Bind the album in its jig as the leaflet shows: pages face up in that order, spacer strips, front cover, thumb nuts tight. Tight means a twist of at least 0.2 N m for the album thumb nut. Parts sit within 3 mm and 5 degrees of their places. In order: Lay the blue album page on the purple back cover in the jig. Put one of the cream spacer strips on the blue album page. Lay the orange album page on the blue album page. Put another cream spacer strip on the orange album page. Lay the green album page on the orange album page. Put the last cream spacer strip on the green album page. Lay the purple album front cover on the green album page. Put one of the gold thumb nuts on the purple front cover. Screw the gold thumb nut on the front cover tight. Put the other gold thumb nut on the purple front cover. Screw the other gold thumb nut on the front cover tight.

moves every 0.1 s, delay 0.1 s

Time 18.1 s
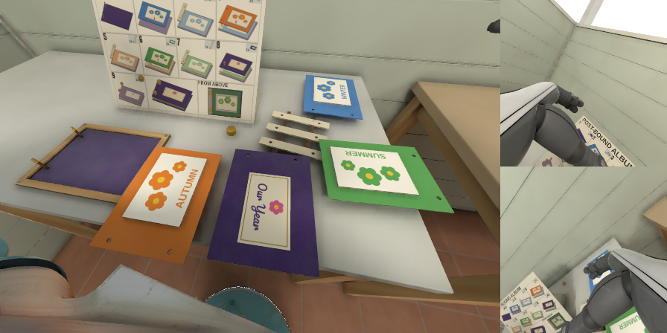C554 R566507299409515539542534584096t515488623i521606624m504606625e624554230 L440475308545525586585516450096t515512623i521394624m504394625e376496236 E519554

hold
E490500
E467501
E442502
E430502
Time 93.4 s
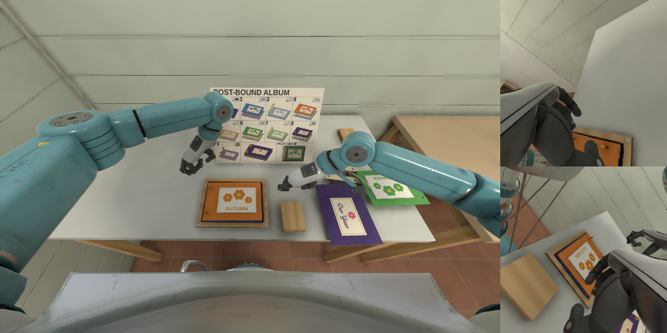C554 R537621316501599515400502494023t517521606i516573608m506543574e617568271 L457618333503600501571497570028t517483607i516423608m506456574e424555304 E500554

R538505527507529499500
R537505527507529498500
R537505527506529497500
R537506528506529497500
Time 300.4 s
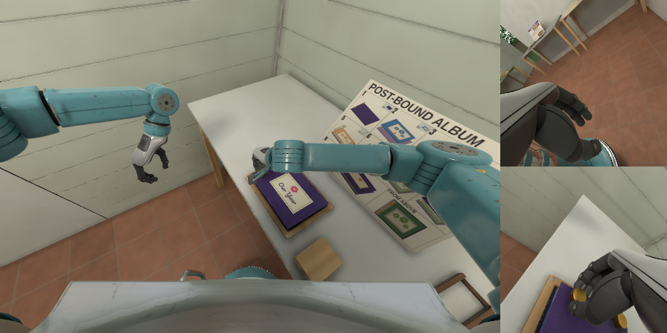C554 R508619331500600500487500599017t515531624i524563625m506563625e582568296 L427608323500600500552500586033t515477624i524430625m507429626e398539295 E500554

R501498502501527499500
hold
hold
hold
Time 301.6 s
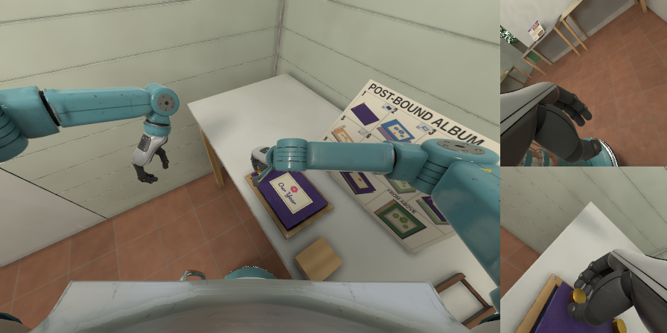C554 R508619331501600500451500587022t515528624i524565625m506565625e591562295 L427608324500600500552500586033t515477624i524430625m507429626e398539295 E500554

R500500500499454501500t500498500m500502500e506469506
R501499501500460501500i500501500
R501498502500464501500i500501500m501501500
R500499502500464501500
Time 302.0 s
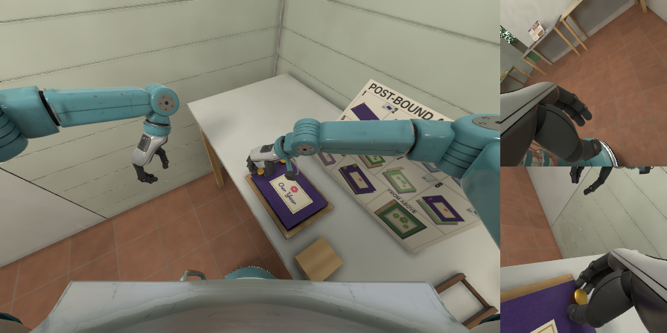C554 R508619330502600501405502533027t515526624i524568625m506568625e594549297 L427608323500600500552500586033t515477624i524430625m507429626e398539295 E500554

R499499501499463501500
R499500500499461500500
R499500500500455500500
R500500500500450500500
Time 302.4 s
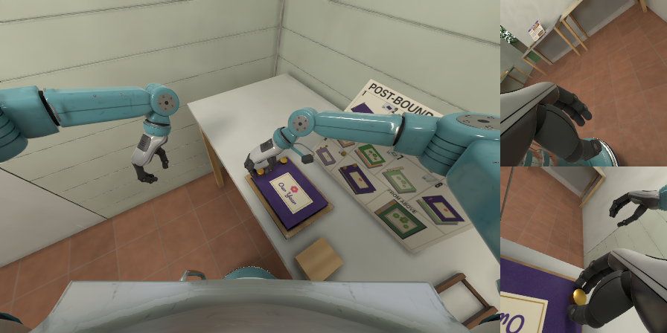C554 R508619330501600500403501478028t515525624i524568625m507568625e585555300 L427608323500600500552500586033t515477624i524430625m507429626e398539295 E500554

R500500500500448500500
R500500500500456500500
R499500500500476500500
R500500501500492499500
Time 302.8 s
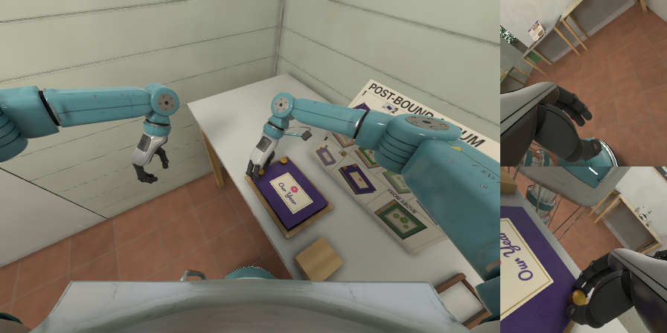C554 R508619330500600500434500425028t515525624i524568625m507568625e571556303 L427608323500600500552500586033t515477624i524430625m507429626e398539295 E500554

hold
hold
R501500501501502499500t500505500i500496500m500496500
R502500502501505499500m500495500
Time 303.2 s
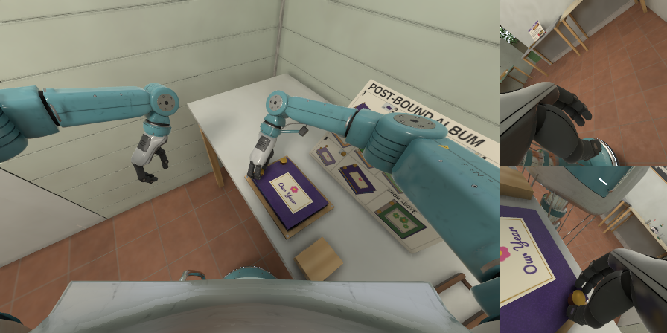C554 R508619330500600500439500421028t515525624i524568625m507568625e568556304 L427608323500600500552500586033t515477624i524430625m507429626e398539295 E500554

R502500502500511500500t500505500i500495500m500495500
R501500501500518500500t500504500i500495500m500495500e519498497
R501501500501532500500t500499500i500498500m500501500
R501501500501544500500t501506498i499498499m500496498
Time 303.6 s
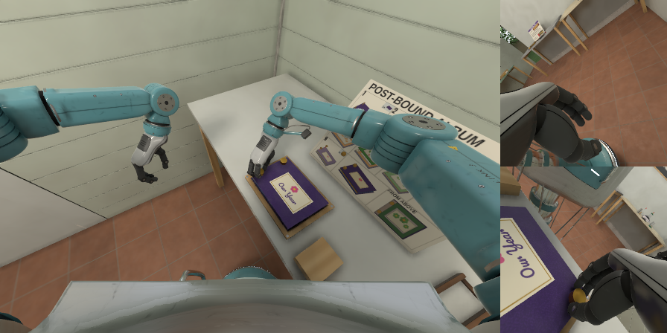C554 R508619331501600500428501431020t515529625i524564626m507565626e573556303 L427608323500600500552500586033t515477624i524430625m507429626e398539295 E500554

R501500501500549501500t502513496i499495498m499493497e543494487
R501500501500548501500t502518494i499492497m499490496
R500499501501544501500t502516495i499491497
R500499501501539501500
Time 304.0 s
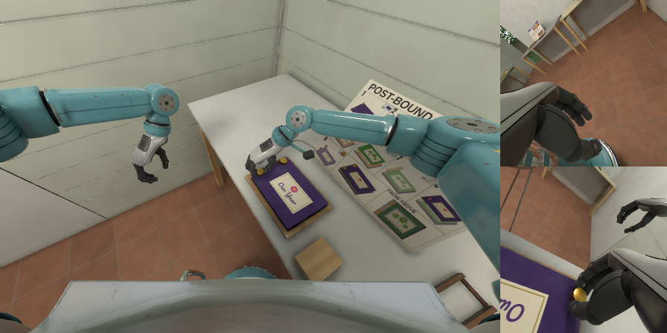C554 R509620331502600500400502498017t515532623i524563625m506564625e592552298 L427608324500600500552500586033t515477624i524430625m507429626e398539295 E500554

R500499501501536501500
R500499501500536501500
R500499501500537501500t501515495
R500499501500542500500
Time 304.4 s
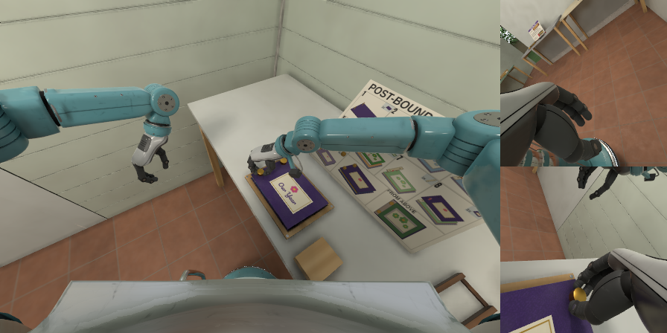C554 R509620331501600500410501543016t516532624i525563625m506564625e595550297 L427608324500600500552500586033t515477624i524430625m507429626e398539295 E500554

R500499502501547500500
R500499502502550501500
R501499502502551501500
R501499502501552500500
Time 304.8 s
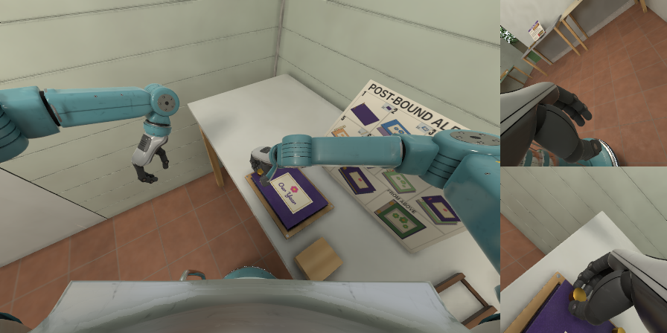C554 R508620331500600500463500593016t516531624i525563625m506563625e588563296 L427608324500600500552500586033t515477624i524430625m507429626e398539295 E500554

R501499502500550500500e458517508
R501499502501533499500
R501499502501514499500t500517495
hold
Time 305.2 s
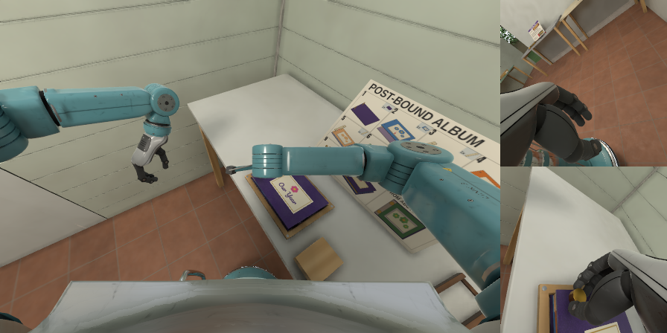C554 R508619331500600501518500598016t515531624i524562625m506562625e577568298 L427608323500600500552500586033t515477624i524430625m507429626e399539295 E500554

hold
R501500500500496499500t500514496i498495499m500495498
R500500500500490499500t500505499i499498500m500498500
R500500500499474499500t500499500i501500500m500501500
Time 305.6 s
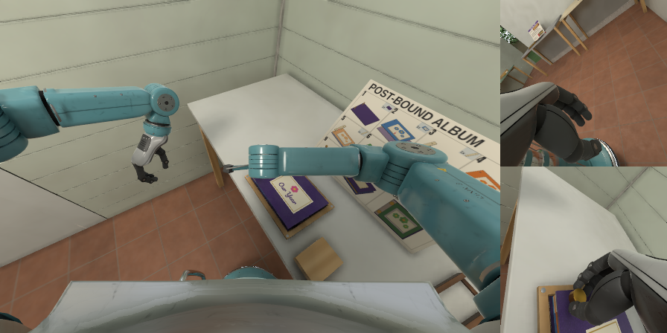C554 R508619331500600501518499598017t515531624i524562625m506563625e577568298 L427608323500600500552500586033t515477624i524430625m507429626e398539295 E500554

R501500500499458500500t500499500i501501500e536482495
R501500499499449500500t500499499i500502499m500502499
R500500499499446500500t500498500i500502500m500502500
R500501499499446500500t500497500i500503500m500503500e526473497
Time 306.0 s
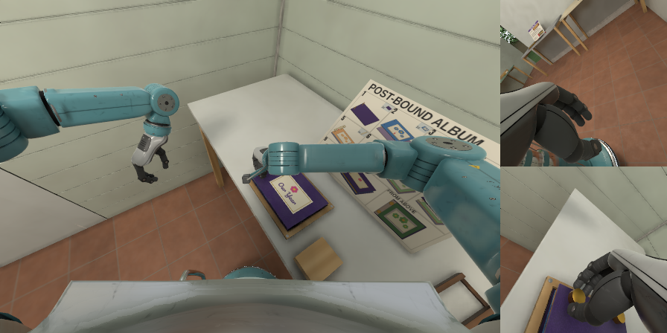C554 R508619331501600500469500595021t515528624i525564625m506564625e588562296 L427608324500600500552500586033t515477624i524430625m507429626e398539295 E500554

R500500499499447500500i500502500e515465503
R500499499499454501500m500502500
R500498501500462502500
R500499501500466501500i500501500
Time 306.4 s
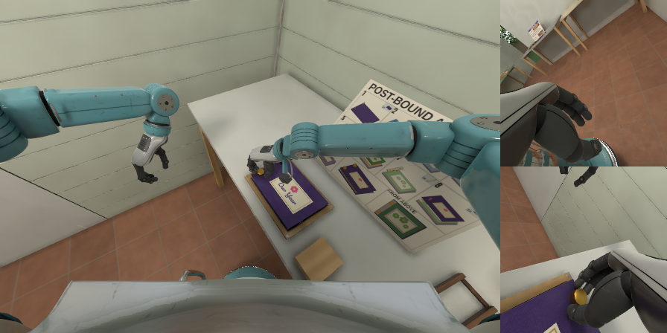C554 R508619330502600500413502550026t515526624i525566625m506567625e594550297 L427608323500600500552500586033t515477624i524430625m507429626e398539295 E500554

R500499502500466500500m500501500
R499500501499465500500i499502500e488520502
R500500500499462501500
R501500499499456500500
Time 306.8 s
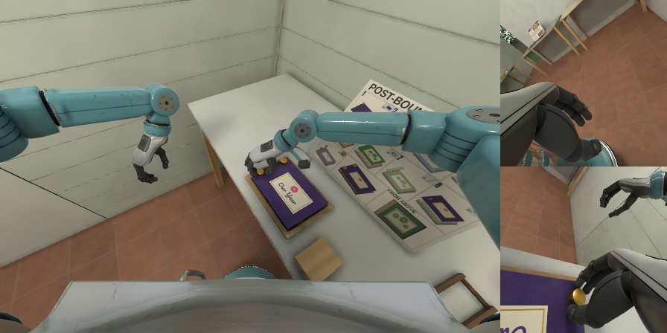C554 R508619331501600500400501495028t515525624i524568625m506568625e589554299 L427608323500600500552500586033t515477624i524430625m507429626e398539295 E500554

R500499500500450500500
R499500500500448500500
R499500500500454500500
R500500500500473499500
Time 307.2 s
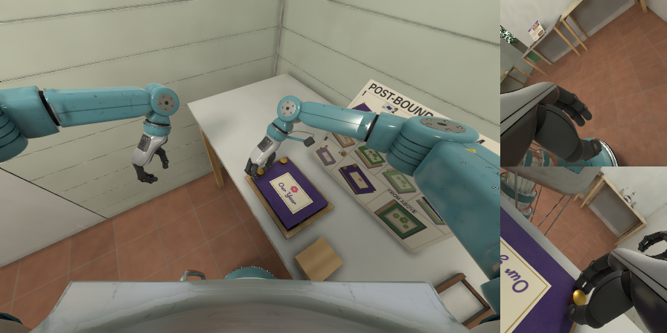C554 R508619330500600500422500438028t515525624i524569625m506568625e576557302 L427608323500600500552500586033t515477624i524430625m507429626e398539295 E500554

hold
R501501501501498499500
hold
hold
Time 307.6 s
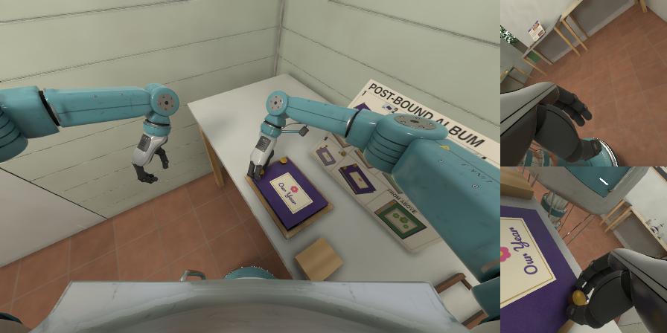C554 R508619330500600500439500421028t515525624i524569625m506568625e568557304 L427608323500600500552500586033t515477624i524430625m507429626e398539295 E500554

R501500501500503500500t500504500i500498500m500497500
R501500501500505500500t500505500i500497500m500496500
R501500501500511500500m500496500
R500500501500518500500t500504500i500497500m500496500e519498497
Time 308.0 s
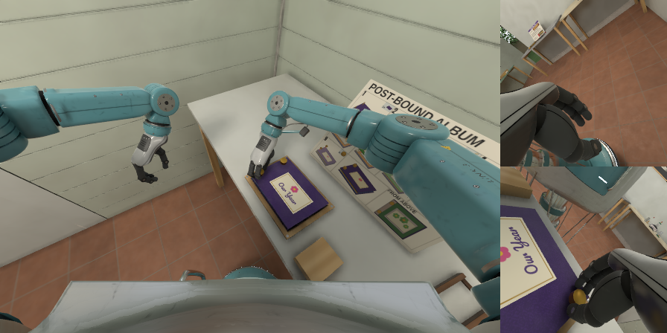C554 R508619331500600500435500424023t515528624i524567625m506566625e571557303 L427608323500600500552500586033t515477624i524430625m507429626e398539295 E500554

R501500500500532500500t500499500i500497500m500498500
R501500500500544500500m500501500
R501500500501549501500t500503499i500501500m500499499e544494487
R501500501501549501500t501510497i499498499m500495498
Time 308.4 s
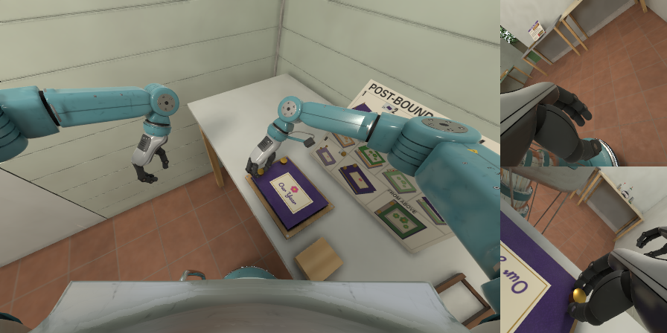C554 R509619331501600500410501456021t515528624i524564625m506565626e582556301 L427608323500600500552500586033t515477624i524430625m507429626e398539295 E500554

R500500501500545501500t501517495i499494498m500491497
R500500500500540501500t502517495i499492498m500490497
R500499500500536501500i499492498m500492497e512494495
R500499500500536501500
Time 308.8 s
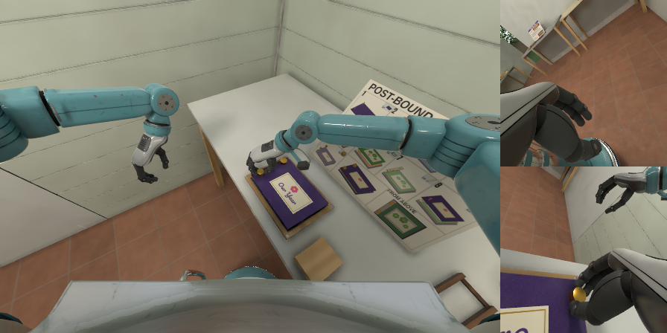C554 R509619331501600500404501526017t515532623i524565625m506564625e595551297 L427608324500600500552500586033t515477624i524430625m507429626e398539295 E500554

R499500500500538500500
R499500500501543500500
R499499501501549500500
R500499502501552501500
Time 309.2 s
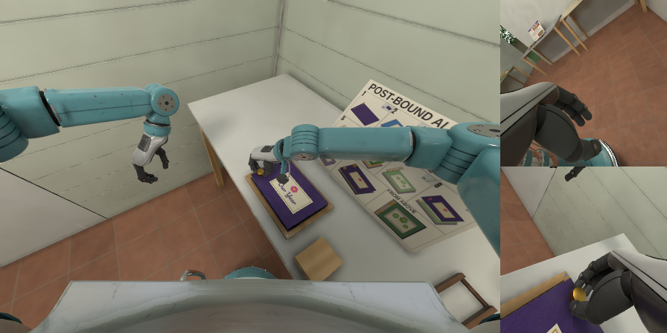C554 R509620331501600500434501575017t515532624i524564625m506563625e593559295 L427608324500600500552500586033t515477624i524430625m507429626e398539295 E500554

R500499502501553501500e468523506
R500499502501553500500
R500499502501547499500
R500499502501529499500
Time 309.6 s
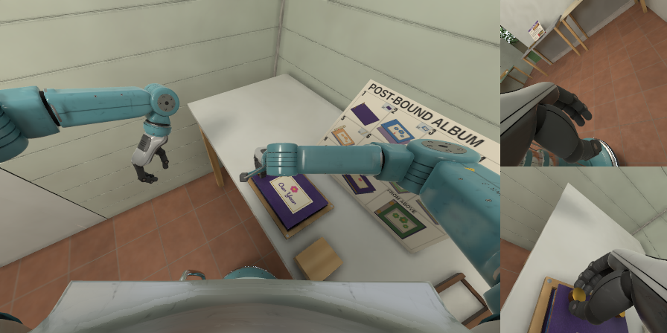C554 R508619331499600500495500600017t515531624i524564625m506563625e583566297 L427608324500600500552500586033t515477624i524430625m507429626e398539295 E500554

R501499502500511499500
hold
hold
R500499501500497499500t502512496i499496499m500495498
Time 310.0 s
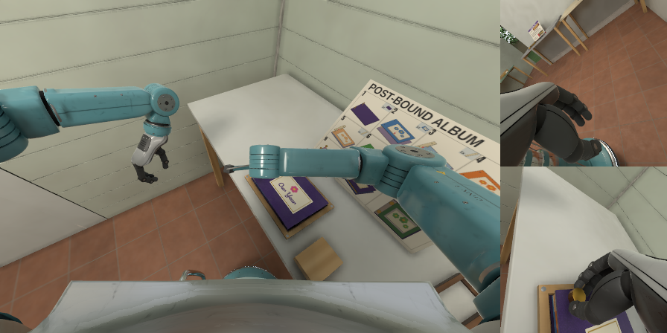C554 R508619331500600500520500598017t515531624i524563625m506563625e576570297 L427608324500600500552500586033t515477624i524430625m507429626e398539295 E500554

R499499501500492499500t500503499i500499499m500499499
R499499501500475500500t500499500i500501500m500501500e521487500
R499500500500458500500t500499500i500501500m500501500
R500500500499449499500t500499500i500502500m500502500
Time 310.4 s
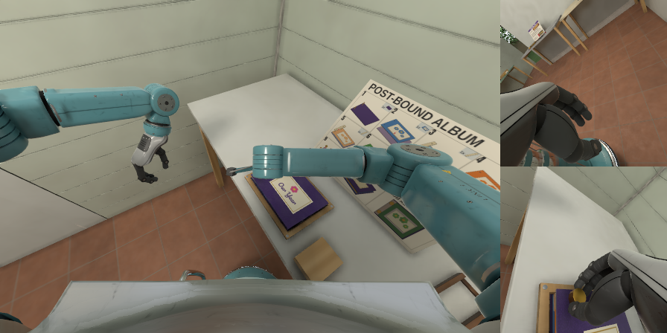C554 R508619331500600501504499600019t515529624i524564624m506564625e580567297 L427608324500600500552500586033t515477624i524430625m507429626e398539295 E500554

R501500500499447499500t500499500i500503500m500502500e534476494
R501501499499447500500t500498500m500503500
R501500499499448500500i500501500e515466503
R500500500499455501500t500498500
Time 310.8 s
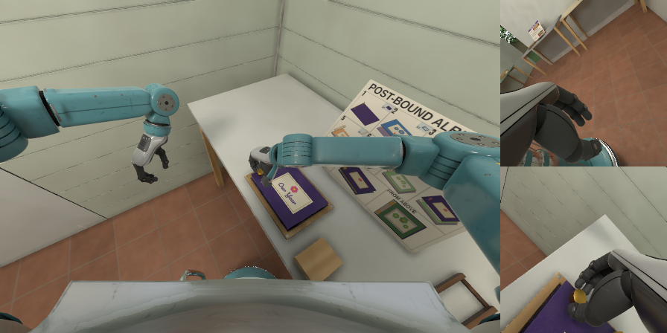C554 R508620330501600500435501576024t515528624i524567625m506566625e594558295 L427608324500600500552500586033t515477624i524430625m507429626e398539295 E500554

R500499502499462501500
R501499502500465501500
R501499502500466500500t500499500i500501501m500501500
R499499501500465500500t500499500e488519502
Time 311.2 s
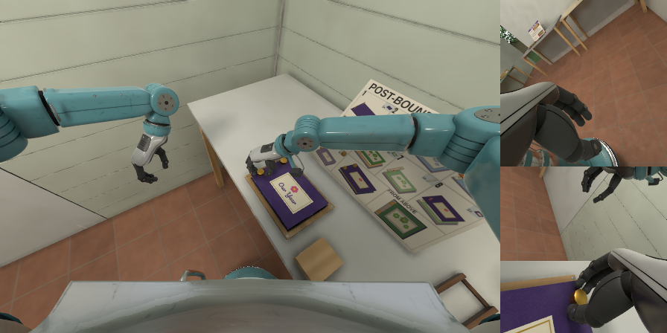C554 R508619331501600501402501521026t515526624i524567625m506568625e593549298 L427608323500600500552500586033t515477624i524430625m507429626e398539295 E500554

R499500500499462500500
R500501500499456500500i500501500
R500500500500451500500
R499500500500448500500
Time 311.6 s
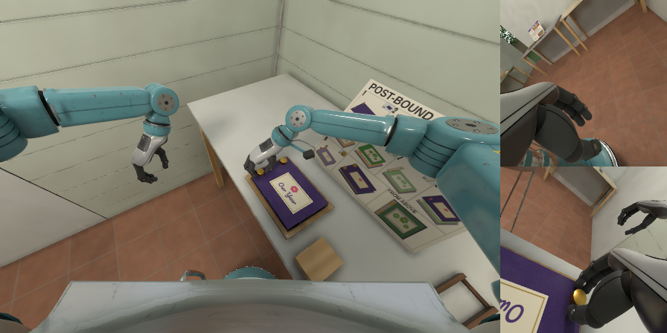C554 R508619331501600500404501471028t515525624i524568625m506569625e585555300 L427608323500600500552500586033t515477624i524430625m507429626e398539295 E500554

R500500500500454500500
R500499500500473500500
hold
hold
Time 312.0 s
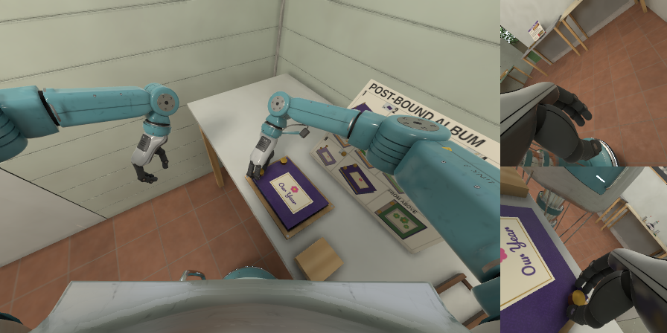C554 R508619330499600500438499422029t515525624i524569625m506569625e569557303 L427608323500600500552500586033t515477624i524430625m507429626e398539295 E500554

hold
R500501501500502499500t500503500i500496500m500497500
R501501502500505499500t500504500i500495500m500495500
R502500501500510500500t500504500i500495500
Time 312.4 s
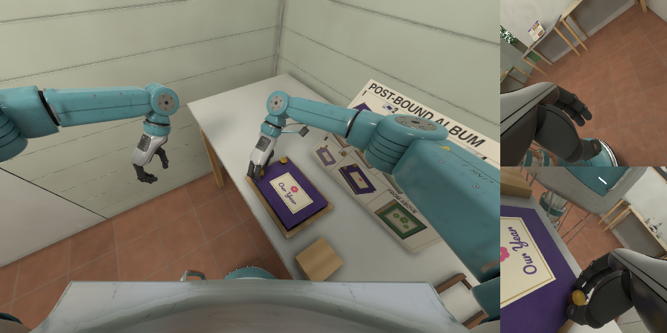C554 R508619331501600500437500423026t515526624i524567625m506567625e569557304 L427608323500600500552500586033t515477624i524430625m507429626e398539295 E500554

R501500501501518500500t500504500i500495500m500495500e520498496
R501501501501532500500t500499500i500495500m500495500
R501500500501544500500t501502499i500498499m500499499
R501500501500549500500t501509498i499496499m500496498e543494488
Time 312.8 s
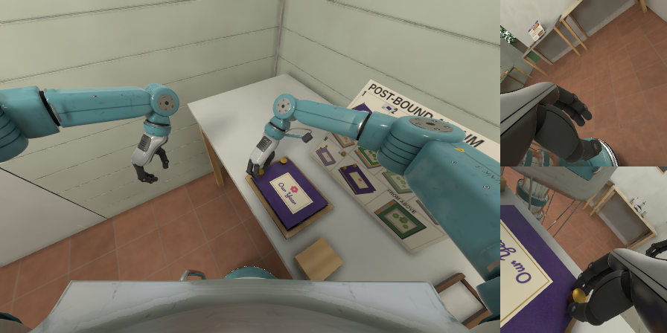C554 R508620331501600501414501449020t515528624i524563626m506563626e582557301 L427609324500600500552500586033t515477624i524430625m507429626e398539295 E500554

R501500501500549501500t502517495i498494497m500493496
R501500501501545501500t502517495i498492497m499491496
R501500501501541501500i498490497m499490496
R500500501500538501500e512497494
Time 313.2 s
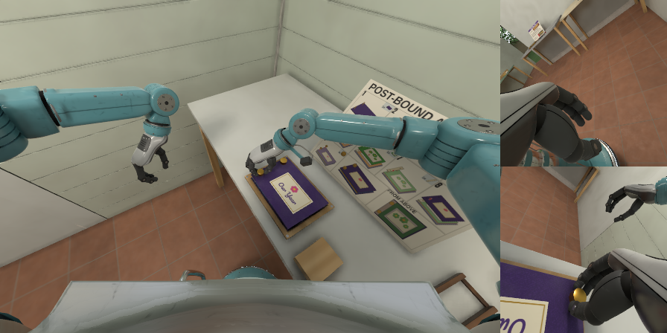C554 R508619331502600500400502507017t516531624i524563625m507564625e592553298 L427608323500600500552500586033t515477624i524430625m507429626e398539295 E500554

R500500501500536501500
R501500501501538500500t501516495m500491497
R501500501501544500500
R501500502501550500500
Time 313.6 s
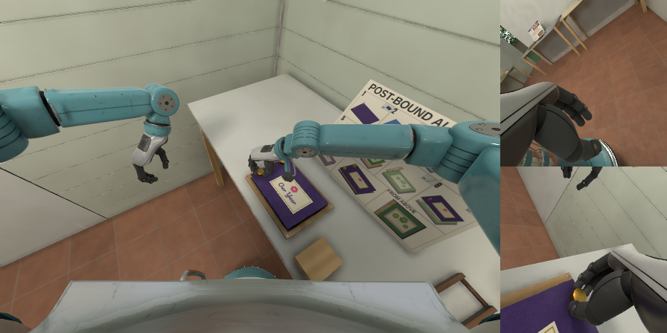C554 R508620331501600500418501558017t516531624i524562625m506563625e595555295 L427608324500600500552500586033t515477624i524430625m507429626e398539295 E500554

R501500502501552501500
R501499502501552501500e468522506
R501499502501552500500
R501499501501546499500
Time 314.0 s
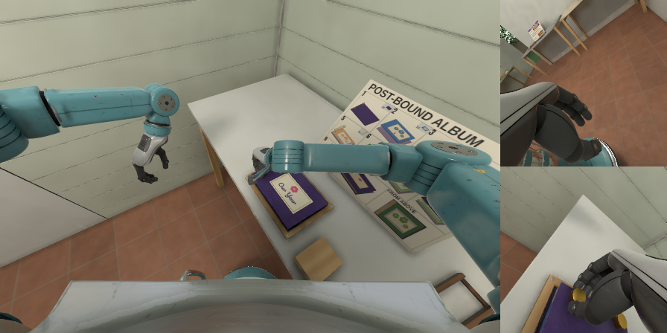C554 R508619331500600500488500599017t516530624i524562625m506562625e582568297 L427608324500600500552500586033t515477624i524430625m507429626e398539295 E500554

R501499501501527499500t499517494i499492497m500494497
hold
hold
hold
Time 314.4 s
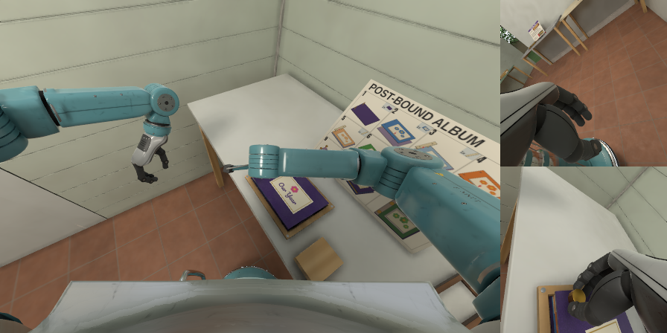C554 R508619331500600501521499598017t515530624i524561625m506562625e576571297 L427608323500600500552500586033t515477624i524430625m507429626e398539295 E500554

R500500500500497500500t500512497i499495499m500496499
R500500499500491500500t500503500i500499500m500499500e508493501
R500500500499474500500t500499500i500501500m500501500
R500500500499457499500t500498500i500501500
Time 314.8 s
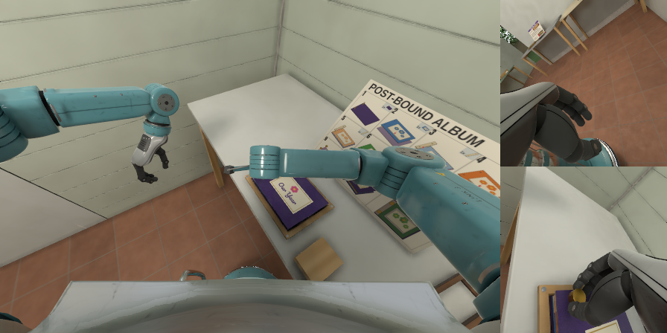C554 R508619331500600501516499599018t516530624i525562625m507563625e577570297 L427608323500600500552500586033t515477624i524430625m507429626e398539295 E500554

R500500499499449500500t500498500i500502500m500502500e539479494
R500500499499447500500t500498500i500502500m500503500
R500500498499447500500t500497500i500503500m500504500
R500500498499448501500t500499500e516468502
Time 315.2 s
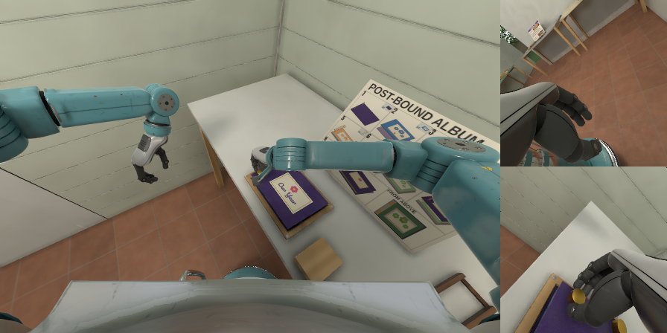C554 R508619331502600500451501587023t516527624i525564625m507565625e591562295 L427608324500600500552500586033t515477624i524430625m507429626e398539295 E500554

R500499499499454501500m500501500
R500499501499461501500
R500499501499465501500i500502500m500501500
R500499501500465501500t499499500
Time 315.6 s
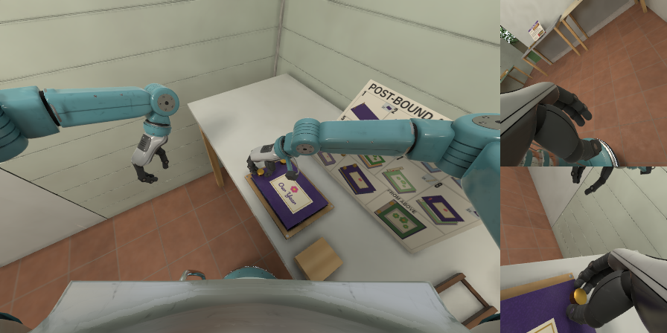C554 R508620330502600500407502538026t516526624i525567625m507567625e594550297 L427608324500600500552500586033t515477624i524430625m507429626e398539295 E500554

R499500501500463501500i499502500
R499500500499460500500
R499500500499455500500
R500500499500450500500
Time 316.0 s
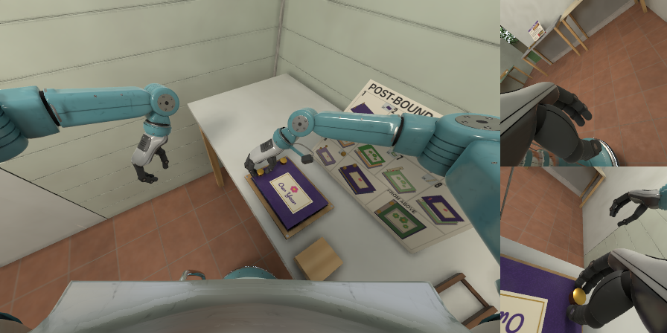C554 R508619331501600500403501477029t515525624i524569625m507568625e585555300 L427608324500600500552500586033t515477624i524430625m507429626e398539295 E500554

R500500499500448500500
R499499500500456500500
R499500500500475500500
hold
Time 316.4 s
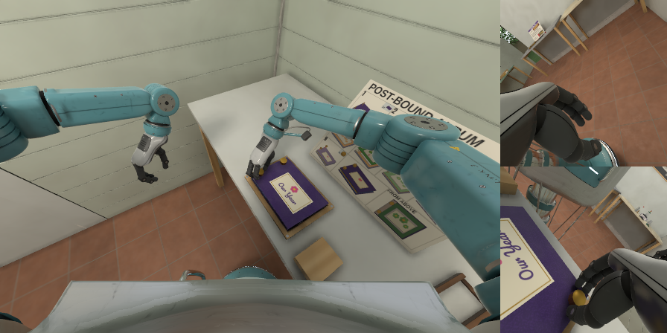C554 R508619331500600500437500422029t515525624i524569625m507568625e569557304 L427608323500600500552500586033t515477624i524430625m507429626e398539295 E500554

hold
hold
R501500501500502499500t500504500i500495500m500496500
R502500502500505499500t500505500m500495500
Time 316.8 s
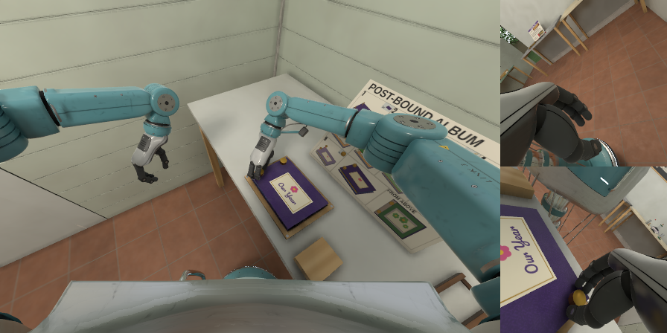C554 R508619331500600500439500421029t515525624i524569625m507568625e568557304 L427608324500600500552500586033t515477624i524430625m507429626e398539295 E500554

R502500502500511500500t500505500i500495500e511497499
R500500501500518500500t500504500i500494500m499500500
R501500501501532500500t500504500i500499500
R501500501501544500500t500500499i500498500m500498500
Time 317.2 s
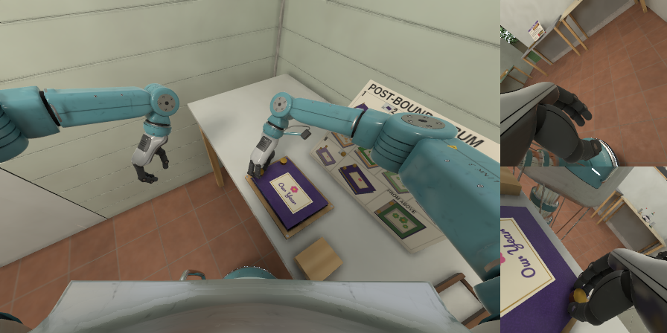C554 R509620331501600500424501435020t515529624i524563626m506566626e577556303 L427609324500600500552500586033t515477624i524430625m507429626e398539295 E500554

R501500500501549501500t501506498i499495498m500495498e544493488
R500500501501548501500t502512496i498491497m500491497
R500500501500544501500t502517495i498490496m500490496
R501499501500539501500
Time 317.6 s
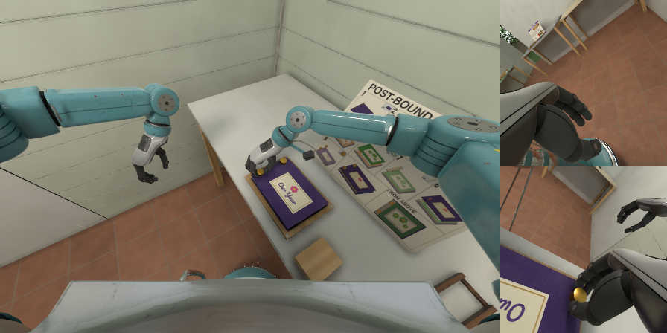C554 R509620331502600501401502490018t515531624i524563626m506565625e589553299 L427608324500600500552500586033t515477624i524430625m507429626e398539295 E500554

R501499501500537501500t501516495i498491497e513498494
R500499501501537501500e511517490
R500499501501540500500
R501499501501546500500
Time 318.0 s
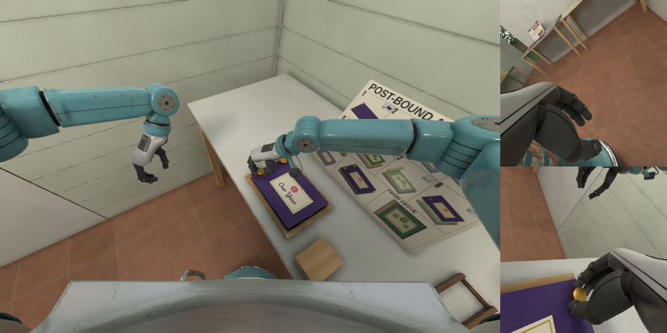C554 R509620331501600500410501544017t516532624i524563625m507564625e595553296 L427608323500600500552500586033t515477624i524430625m507429626e398539295 E500554

R500499502501551500500
R501499503502553501500
R501499503502552501500
R501499503501552500500e460517508
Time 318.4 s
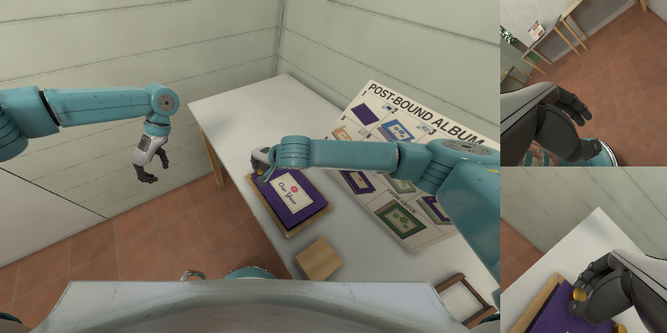C554 R508620331501600500460501592017t516532624i524563625m507563625e590565295 L427608324500600500552500586033t515477624i524430625m507429626e398539295 E500554

R501499502501546499500e461509510
R501499502501527499500t499517495m499494498
R502499502
R502499502500502499500
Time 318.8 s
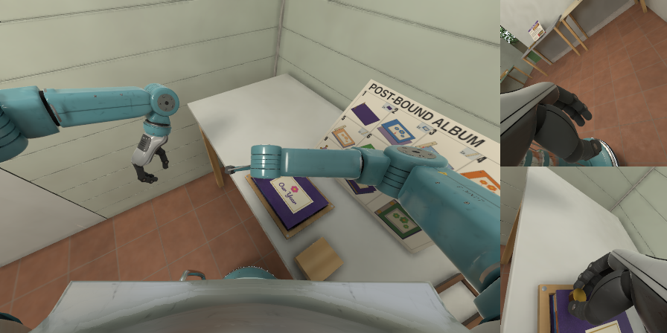C554 R508619331500600500520500598017t515531624i524562625m506563625e577570297 L427608323500600500552500586033t515477624i524430625m507429626e398539295 E500554

hold
hold
R501500501500496500500t500512497i499495499m500496499
R500500500500490500500t500503500i500499500m500499500
